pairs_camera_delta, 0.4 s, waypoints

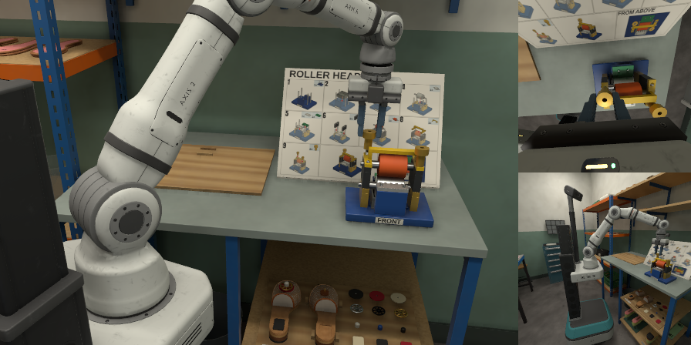R 249 -94 1088, -1 91 41, 99 7 -13, 29. Base. Camera 547, 1 -91 -41

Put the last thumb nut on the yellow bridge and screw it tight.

position x=+0 y=+9 z=+4 grip=-29 | base forward=+0 left=+0 turn_left=+0.0
